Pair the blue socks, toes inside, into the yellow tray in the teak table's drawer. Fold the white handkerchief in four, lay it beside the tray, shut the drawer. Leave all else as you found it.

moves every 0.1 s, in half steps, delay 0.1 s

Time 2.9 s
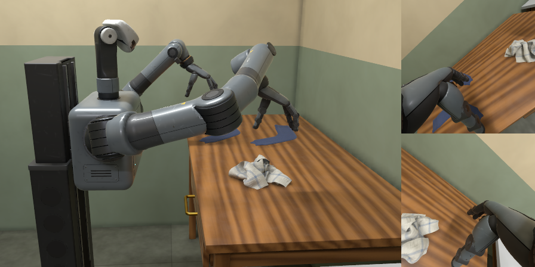C516 R559580553500600500600500504096t517487622i529606624m506607625r482607621e511548467 L501577669500600500400500497096t517513622i529394623m506393625r482393621e411590662

hold
R500496500 L500496500
R500486500e500486500 L500486500e500486500
R500472500e500470500 L500472500e498470499
R498460499e500460500 L498460499e500460500
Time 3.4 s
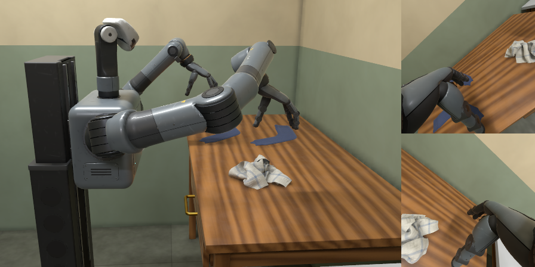C516 R559577553500600500600500504096t517487622i529606624m506607625r482607621e511547467 L501575669500600500400500497096t517513622i529394623m506393625r482393621e411589662

R498450499e499456502 L498450499e503456502
R500450500e499458502 L500450500e505456503
R500460500e500462500 L500460500e502462501
R500466500e500464500 L500466500e500464500
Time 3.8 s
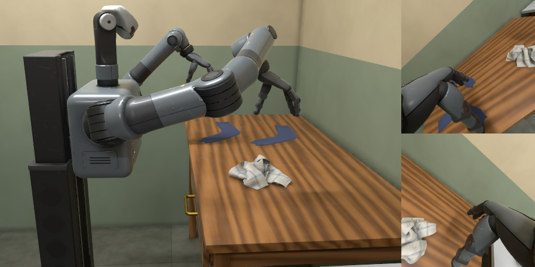C516 R559566553500600500600500504096t517487622i529606624m506607625r482607621e511536467 L501564669500600500400500497096t517513622i529394623m506393625r482393621e412577662

R500466500e500464500 L500466500e500464500
R500464500e500464500 L500464500e500464500
R500462500e500464500 L500462500e500464500
R500462500e500464500 L500462500e500464500
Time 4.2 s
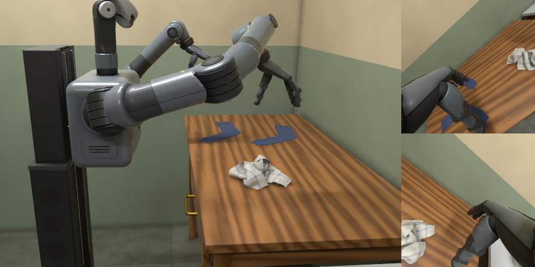C516 R559558553500600500600500504096t517487622i529606624m506607625r482607621e511528467 L501556669500600500400500497096t517513622i529394623m506393625r482393621e412569662

R500464500e500464500 L500464500e500464500
R498466499e500466500 L498466499e498466499
R498466499e501466498 L498466499e498466499
R500468500e501464498 L500466500e498464499
